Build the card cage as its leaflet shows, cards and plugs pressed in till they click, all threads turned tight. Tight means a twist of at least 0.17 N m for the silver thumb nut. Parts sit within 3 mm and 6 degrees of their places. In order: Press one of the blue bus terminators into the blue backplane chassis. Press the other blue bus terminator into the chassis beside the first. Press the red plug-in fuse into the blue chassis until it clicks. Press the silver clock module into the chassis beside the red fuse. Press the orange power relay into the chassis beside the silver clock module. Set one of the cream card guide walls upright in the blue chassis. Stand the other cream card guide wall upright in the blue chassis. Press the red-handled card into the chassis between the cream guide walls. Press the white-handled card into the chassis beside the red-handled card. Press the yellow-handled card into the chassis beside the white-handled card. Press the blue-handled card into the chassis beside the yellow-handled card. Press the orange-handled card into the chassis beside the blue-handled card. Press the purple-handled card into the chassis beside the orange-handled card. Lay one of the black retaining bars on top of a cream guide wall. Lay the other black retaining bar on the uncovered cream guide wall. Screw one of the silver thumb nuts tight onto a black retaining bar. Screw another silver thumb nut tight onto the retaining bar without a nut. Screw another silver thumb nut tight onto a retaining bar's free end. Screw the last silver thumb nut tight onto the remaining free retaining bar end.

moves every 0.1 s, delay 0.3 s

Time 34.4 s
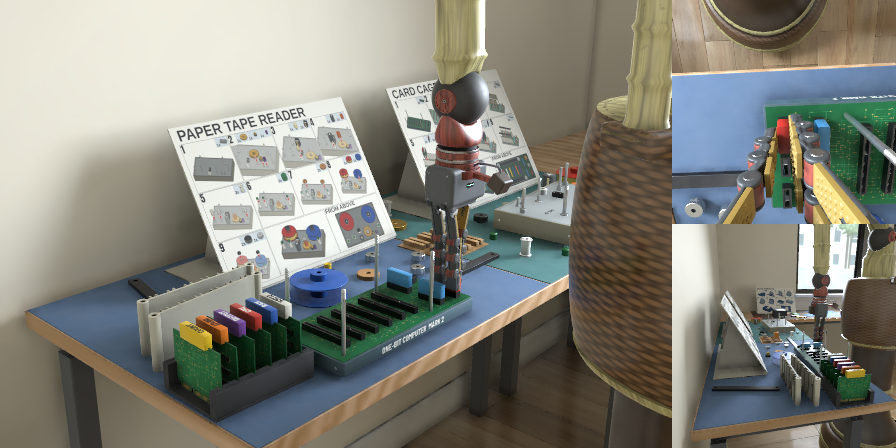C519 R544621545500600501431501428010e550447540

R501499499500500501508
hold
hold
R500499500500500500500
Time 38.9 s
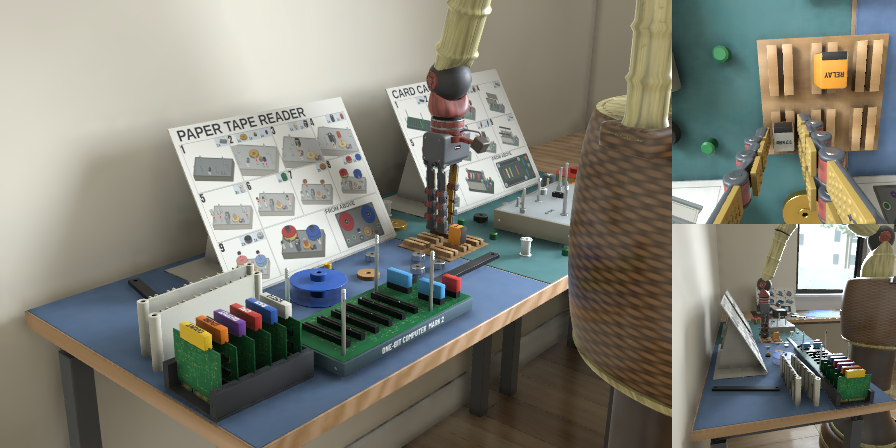C519 R552627632500600500431500428028e575464589

hold
hold
hold
hold
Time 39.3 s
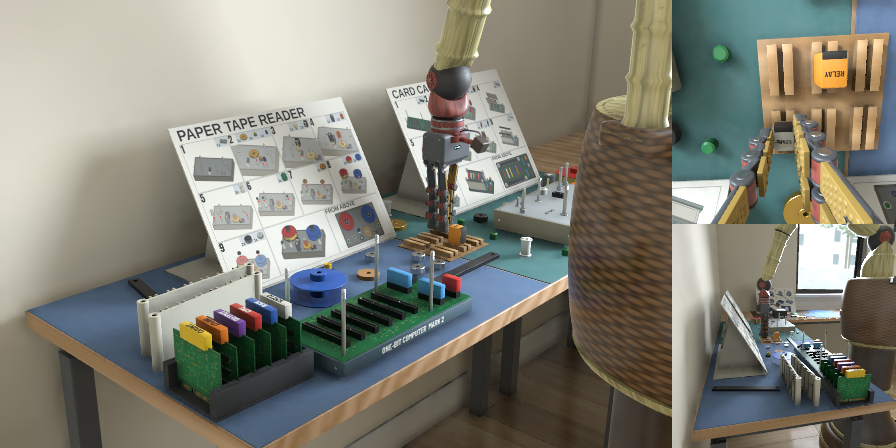C519 R552627632500600500431500428019e575464589

hold
R501493499
R501483499
R500472495
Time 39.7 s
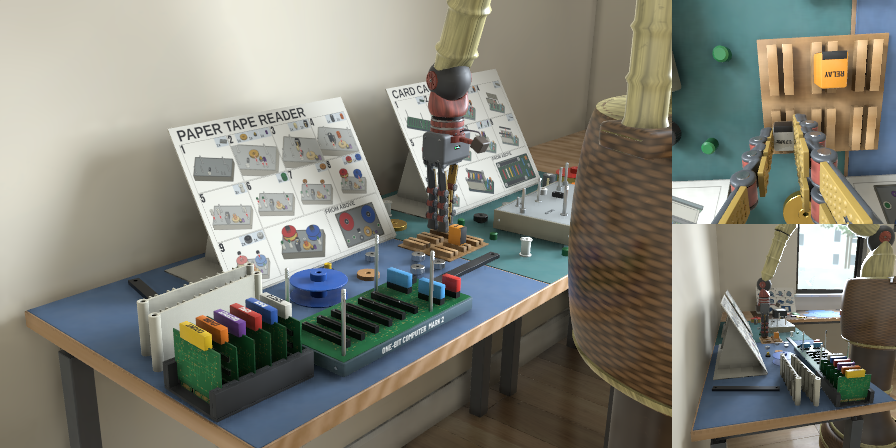C519 R552627632500600500431500428018e575464589

R499465487
R496466474
R493474460
R492486449
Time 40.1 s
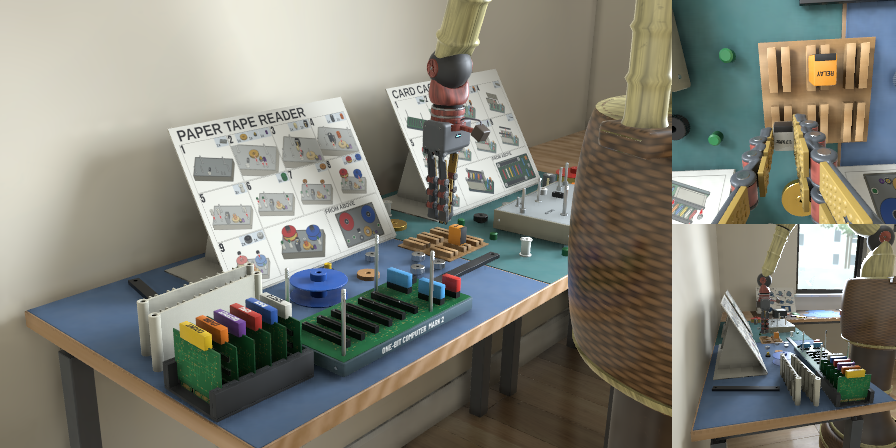C519 R552618630500600500431500428018e576455585

R491494446
R491498446
R491500446
R491502446499499501500
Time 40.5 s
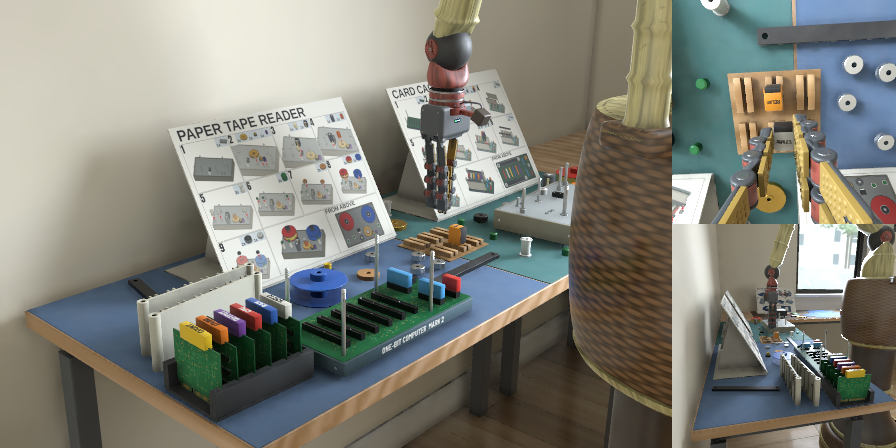C519 R548611611500600501431501428018e571445575

R491502446
R491501446
R490498446
R490496446
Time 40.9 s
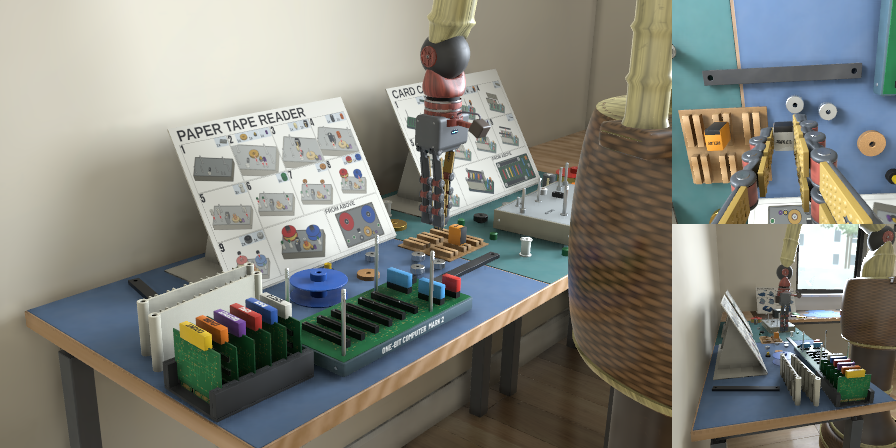C519 R544612589500600500431500427018e564442566

R491494446
R492495449
R492500453
R494507466
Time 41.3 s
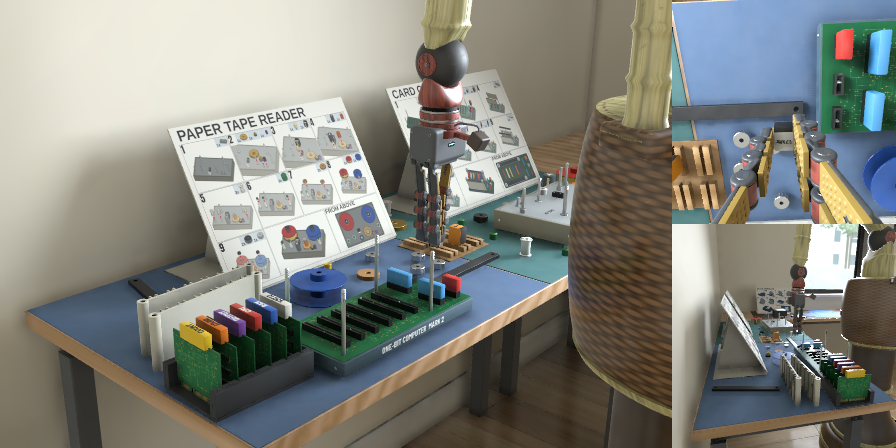C519 R539611566500600501431500427018e555439553

R497515484
R499515497
R501507501
Re495503503
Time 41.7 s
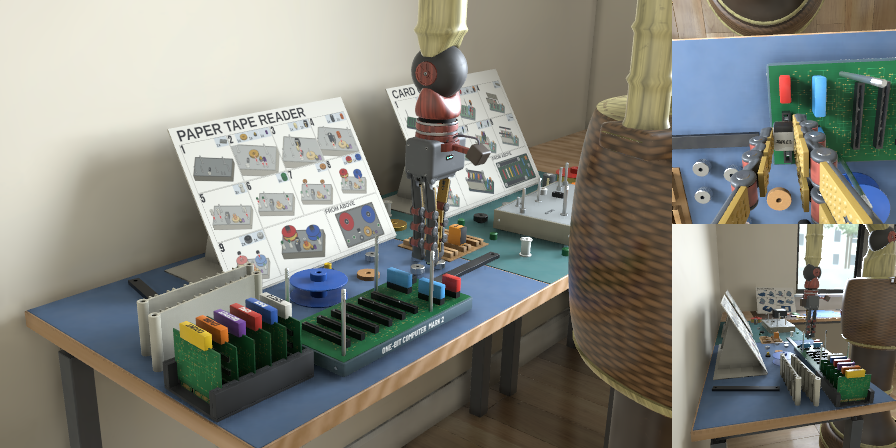C519 R537614552500600500431500427018e548441545

Re493501504
Re492502505
Re492502505
R501499500e493502505
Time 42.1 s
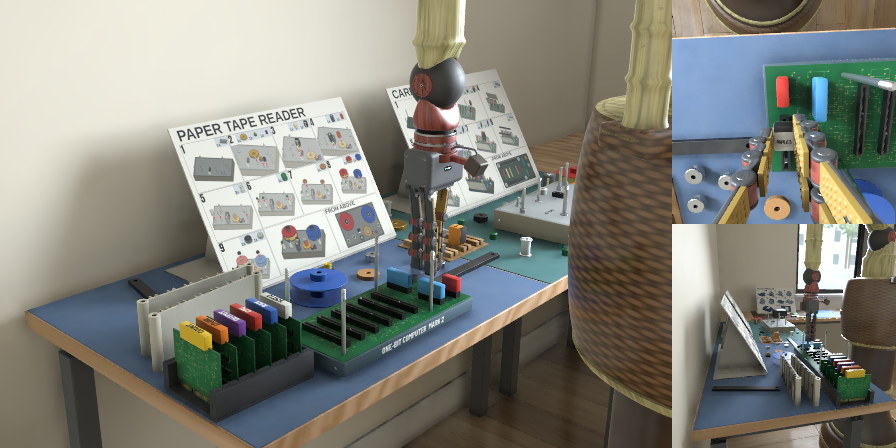C519 R537616552500600500431500427018e549443545

Re493502505
hold
R501502500500500500500
R500506500499500499500
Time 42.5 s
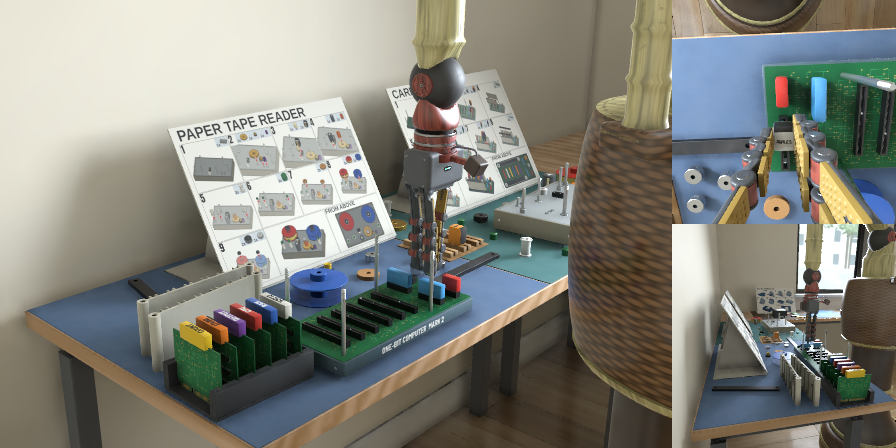C519 R537617552500600500431500427018e548443545

R500507500
R501506500
R502505500
R502505499
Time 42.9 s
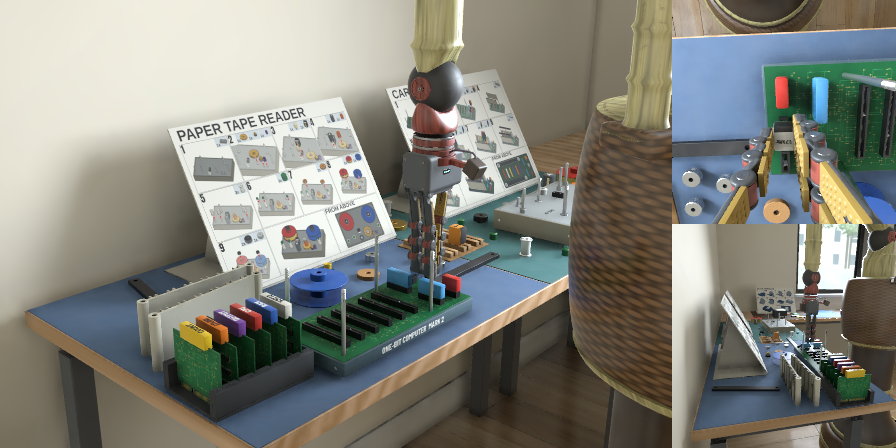C519 R536619552501600499431500427018e547445546

R502508499
R502512499
R502513499
R502513499
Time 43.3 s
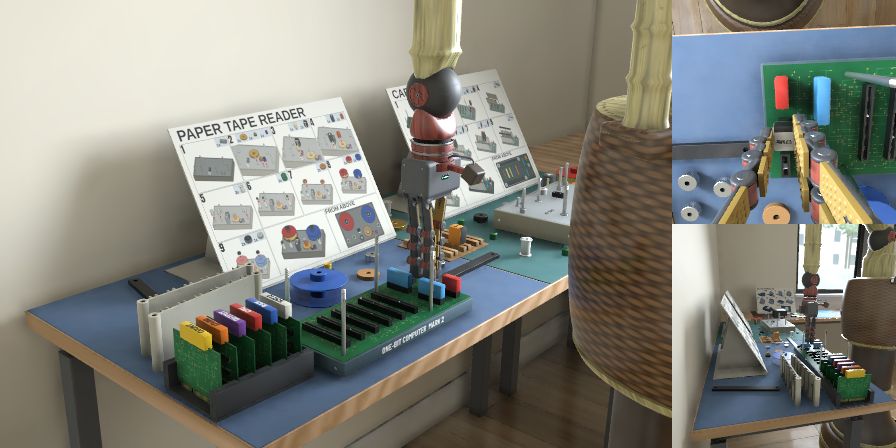C519 R536621552501600499431500427018e547447546

Re488514506
Re488513506
R502508499
R502503499
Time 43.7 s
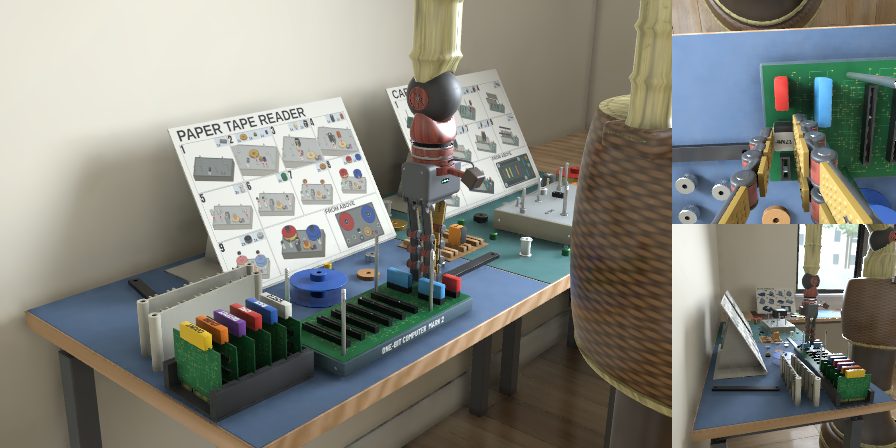C519 R536622552500600499431500427018e547449546

Re489503506
R502502499
Re488504507
Re488504507
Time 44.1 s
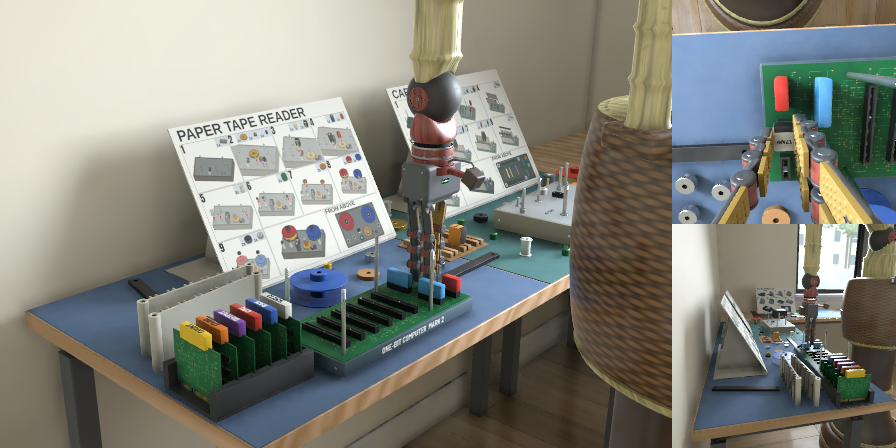C519 R536622552501600499431500427018e547448546

Re489504506
Re489504506
Re489504506
Re489504506
